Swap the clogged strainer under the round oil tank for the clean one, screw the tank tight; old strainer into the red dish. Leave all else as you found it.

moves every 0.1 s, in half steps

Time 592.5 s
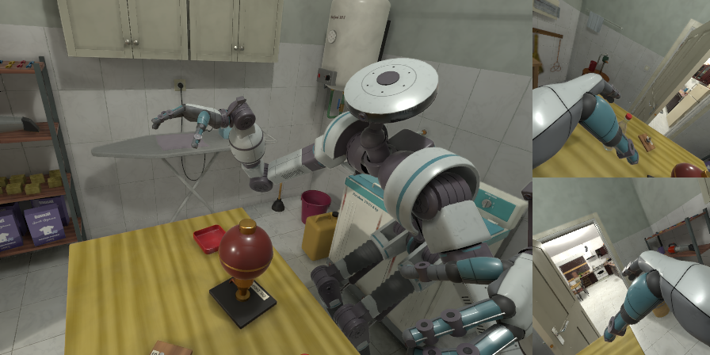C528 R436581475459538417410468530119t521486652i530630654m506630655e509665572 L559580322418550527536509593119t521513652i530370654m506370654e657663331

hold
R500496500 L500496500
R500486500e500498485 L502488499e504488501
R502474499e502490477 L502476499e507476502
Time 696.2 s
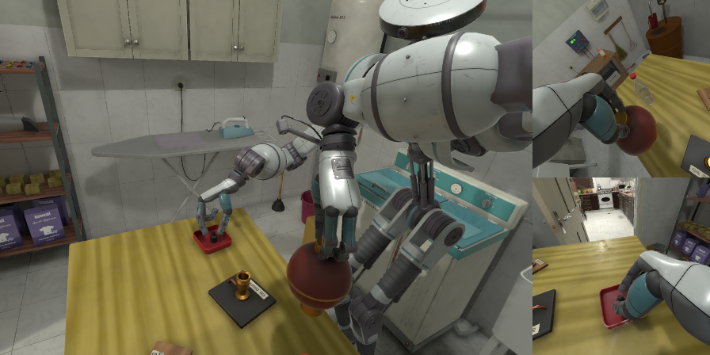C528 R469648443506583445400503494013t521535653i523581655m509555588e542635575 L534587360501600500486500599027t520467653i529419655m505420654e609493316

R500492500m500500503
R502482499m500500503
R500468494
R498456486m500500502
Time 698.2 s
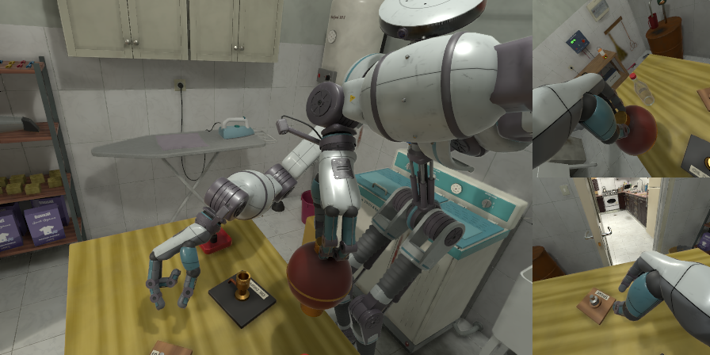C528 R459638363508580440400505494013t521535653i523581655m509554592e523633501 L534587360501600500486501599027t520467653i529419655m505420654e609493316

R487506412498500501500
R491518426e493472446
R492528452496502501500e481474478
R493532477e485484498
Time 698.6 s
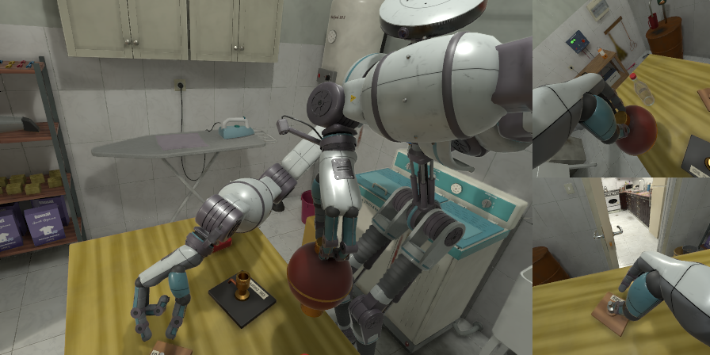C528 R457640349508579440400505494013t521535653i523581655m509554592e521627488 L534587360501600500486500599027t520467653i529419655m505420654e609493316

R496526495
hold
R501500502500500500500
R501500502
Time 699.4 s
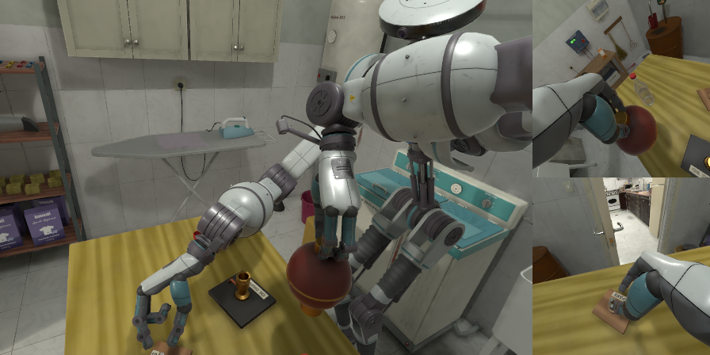C528 R458644348507579439400505494013t521535653i523581655m509554592e521627488 L534587360501600500486500599027t520467653i529419655m505420654e609493316

R515510479e493490490
R510510478e487486491
R505512482e487486491
R501506489e490488495
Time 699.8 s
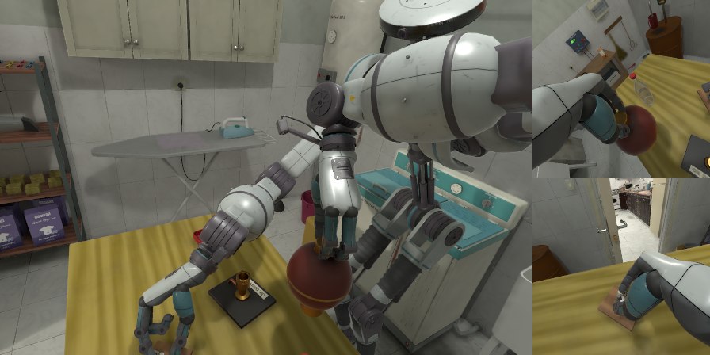C528 R460647343507579439400505495013t521535653i523581655m509554592e519624486 L534587360501600500486500599027t520467653i529419655m505420654e609493316

hold
hold
hold
Rt500502501i500497500
Rt500504500i500495500
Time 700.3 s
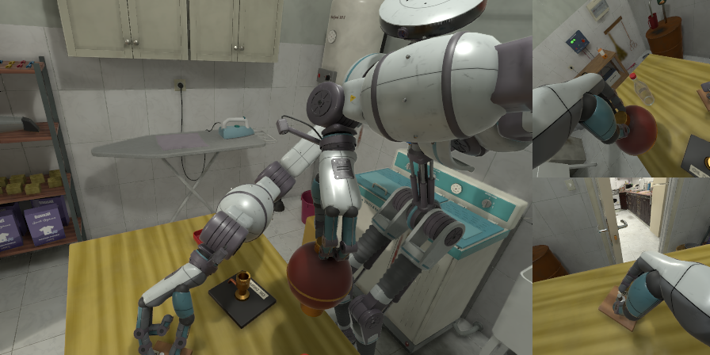C528 R460647343507579439400505494013t521535653i523581655m509554592e519624486 L534587360501600500486500599027t520467653i529419655m505420654e609493316

Rt500504500i500495500
Rt500505500i501495500
Rt500504500i501495500
Rt500504500i501495500
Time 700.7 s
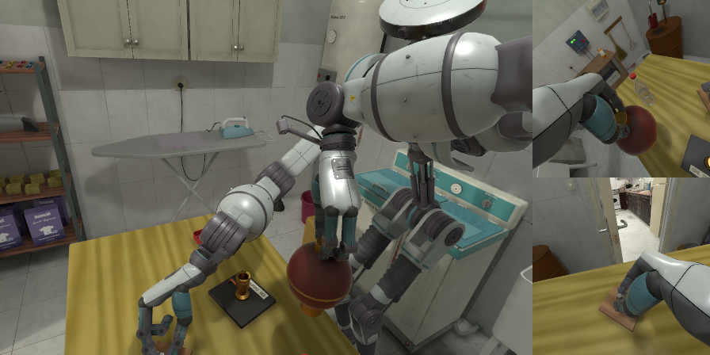C528 R460647343507579439400505494003t522541653i524574655m509554592e519624486 L534587360501600500486500599027t520467653i529419655m505420654e609493316

Rt500504500i501495500
Rt500504500i501495500
Rt500501499i500498499
Rt500506498i500493497m500500499
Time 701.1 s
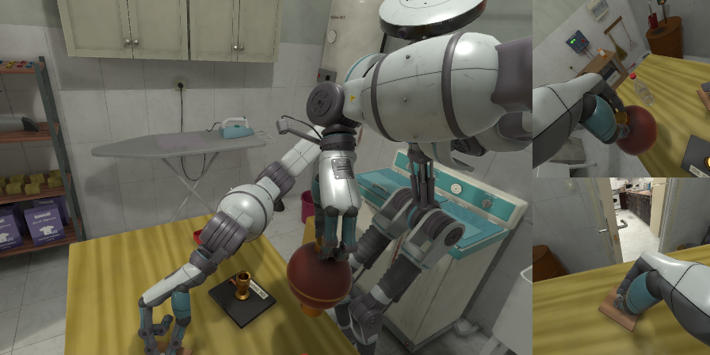C528 R460647343507579439400505494000t522543653i525571656m509554592e519624486 L534587360501600500486500599027t520467653i529419655m505420654e609493316

Rt501511496i502488495m500499496
Rt501514496i502487495
R502494499m500500496
R502480499m500500496e476480505
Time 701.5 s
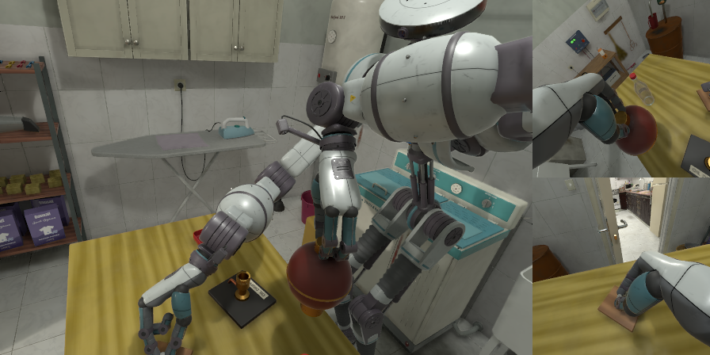C528 R460647343507579439400505494000t521544653i525569654m509554588e519624486 L534587360501600500486500599027t520467653i529419655m505420654e609493316

R502462501m500500496e463468511
R502444508t502512496m500500496e465468510
R512436521
R527436544502498499500m500500496
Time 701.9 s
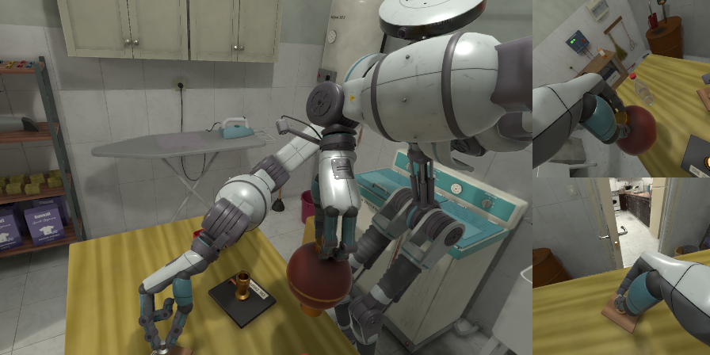C528 R461637344507579439400504495000t521544653i524569654m509554584e513619489 L534587360501600500486500599027t520467653i529419655m505420654e609493316

R544448566 Lt506463486m501510497
R553466583e496522574
R557478588m500501498e501526581
R557482590e503526582
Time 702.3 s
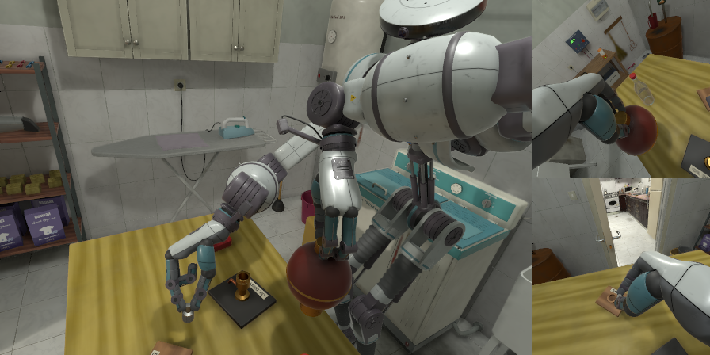C528 R471628360507579439400504494000t521544653i524569654m509554580e512623502 L534587360501600500486500599027t520467653i529419655m505420654e609493316

R559484589e506526579
R559484589
R560484591e525532572
R558484592e528530569
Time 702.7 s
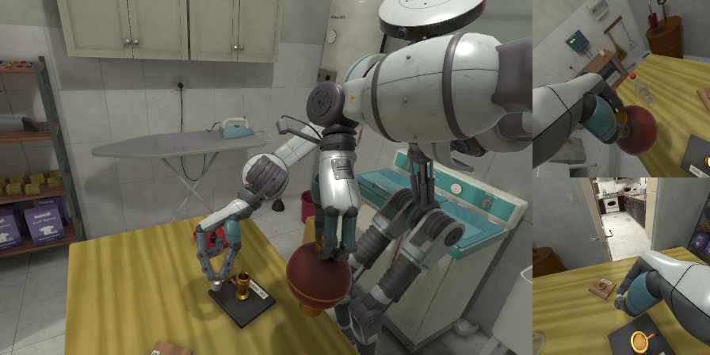C528 R482625375507579439400504494000t521544653i524569654m509555579e515629518 L534587360501600500486500599027t520467653i529419655m505420654e609494316

R556486586502496499500e522520569
R549490575e515512565
R541498563e514510554
R527512544501500498500e514510542
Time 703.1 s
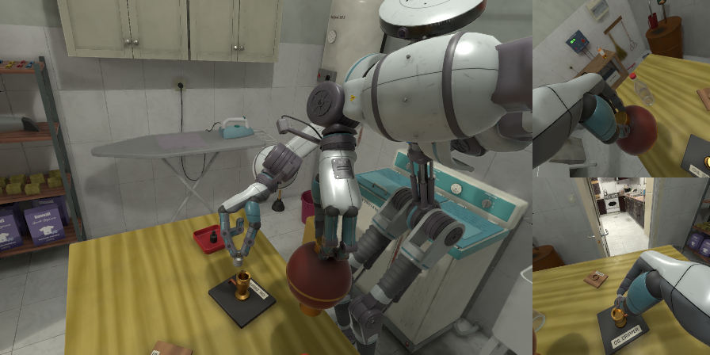C528 R493623394507579440400504493000t521544653i524569654m509555579e519632531 L534587360501600500486500599027t520467653i529419655m505420654e609493316

R515518525
R507512508
hold
R500500500
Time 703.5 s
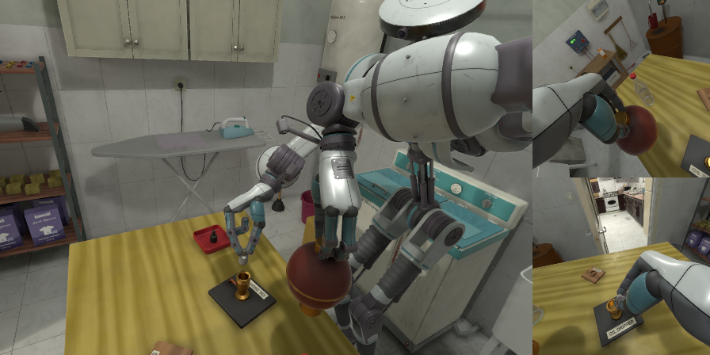C528 R495625397508579440400505493000t521544653i524569654m509555579e521633535 L534587360501600500486500599027t520467653i529419655m505420654e609493316

hold
R499500498
R501504489
R502506479
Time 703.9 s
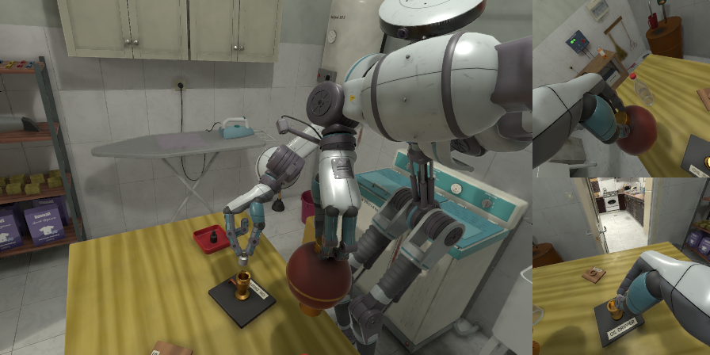C528 R495625396508579440400505493000t521544653i524569654m509555579e521633534 L534587360501600500486500599027t520467653i529419655m505420654e609493316

R503506474
R503506474498500501500
R502510479
R502514485
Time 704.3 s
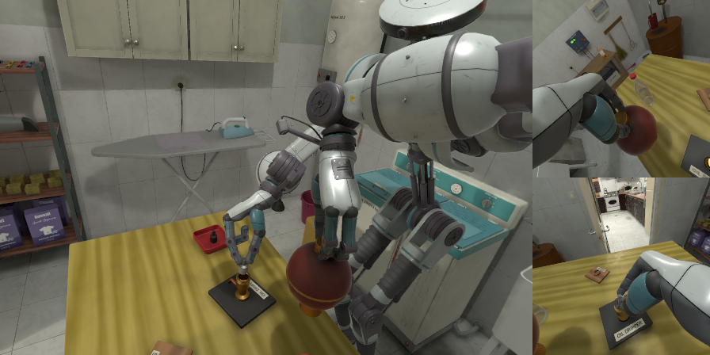C528 R496627390508579439400505493000t521544653i524569654m509555579e522635529 L534587360501600500486500599027t520467653i529419655m505420654e609493316

R502516491
R501516498
R500514500e500500508
R498510501
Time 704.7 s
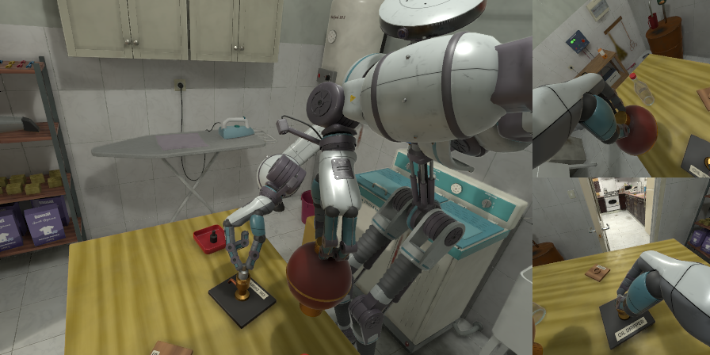C528 R496631389508579439400505493000t521544653i524569654m509555579e523636529 L534587360501600500486500599027t520467653i529419655m505420654e609493316

R498506501
hold
hold
hold
R501500502
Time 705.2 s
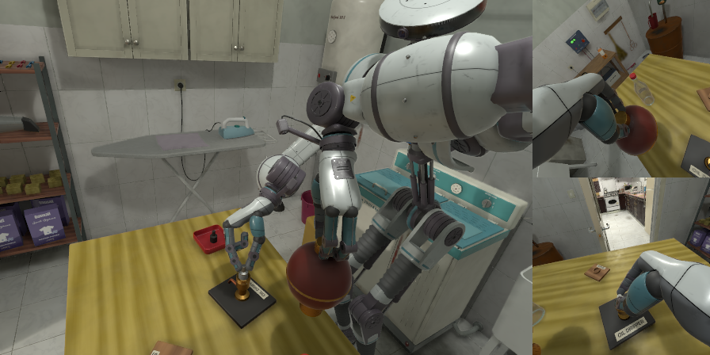C528 R496631389508579439400505493000t521544653i524569654m509555579e523635530 L534587360501600500486500599027t520467653i529419655m505420654e609493316

R501506502t503513496i502488496m500501499
R500510500
R500512500
R502510499
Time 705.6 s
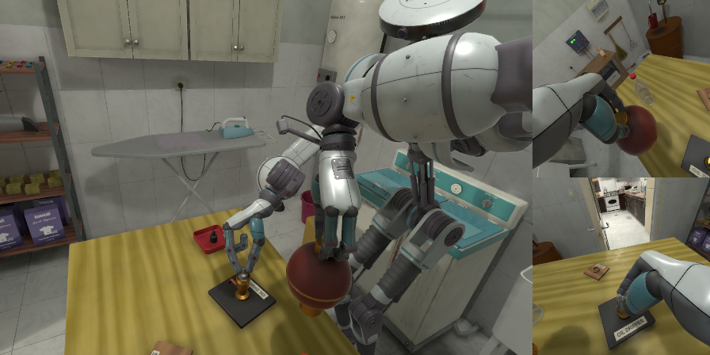C528 R496633389508579439400505493000t522544653i524570655m509556579e524636530 L534587360501600500486500599027t520467653i529419655m505420654e609493316

R502512499
R500512500
R500512500
R501512502
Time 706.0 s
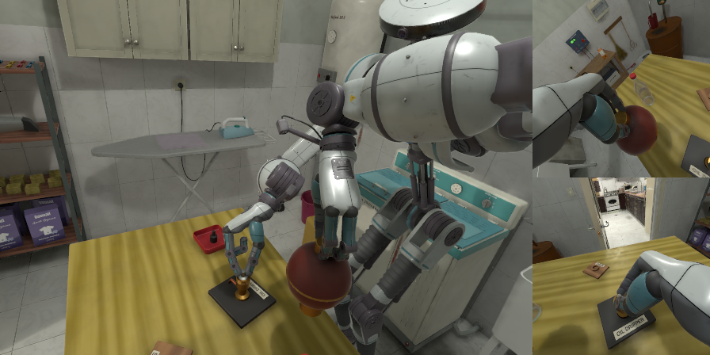C528 R496635389508579439400505493000t522544653i524569655m509556578e525637531 L534587360501600500486500599027t520467653i529419655m505420654e609493316

R502512501
R500500500
hold
hold
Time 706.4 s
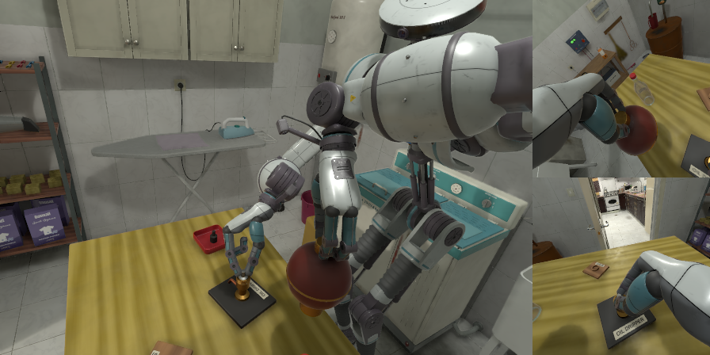C528 R496635389508579439400505493000t523544653i524570655m509556578e525637531 L534587360501600500486500599027t520467653i529419655m505420654e609493316

hold
hold
hold
Rt501509497i502490497
Rt500503499i500497499
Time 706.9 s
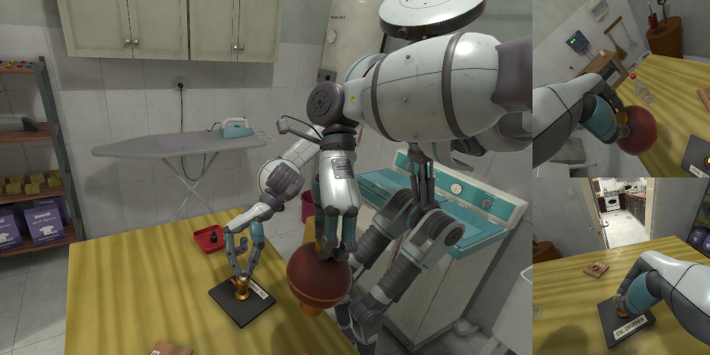C528 R496635390508579439400505493000t523544652i525570655m509556578e525637531 L534587360501600500486500599027t520467653i529419655m505420654e609493316

Rt500499500i500501500
hold
Ri500501500
Rt500499500i500501500
Rt500497500i499503500
